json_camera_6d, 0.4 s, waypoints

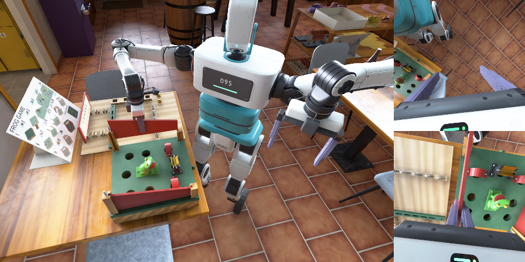R -256 -11 1024, -3 68 73, 23 72 -66, 8. L 294 63 665, -2 69 73, 88 36 -32, 128. Base. Camera 939, 2 -69 -73
{"right": {"position": [-0.256, -0.011, 1.024], "rotation": [0.973, -0.144, 0.180, 0.228, 0.716, -0.659], "gripper": 0.008}, "left": {"position": [0.294, 0.063, 0.665], "rotation": [0.481, -0.630, 0.610, 0.876, 0.364, -0.315], "gripper": 0.128}, "base": [0.000, 0.000, 0.000]}

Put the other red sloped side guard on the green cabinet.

{"right": {"position": [-0.256, 0.016, 1.053], "rotation": [0.973, -0.151, 0.173, 0.228, 0.711, -0.665], "gripper": 0.000}, "left": {"position": [0.295, 0.063, 0.665], "rotation": [0.481, -0.630, 0.610, 0.876, 0.364, -0.315], "gripper": 0.128}, "base": [0.000, 0.000, 0.000]}
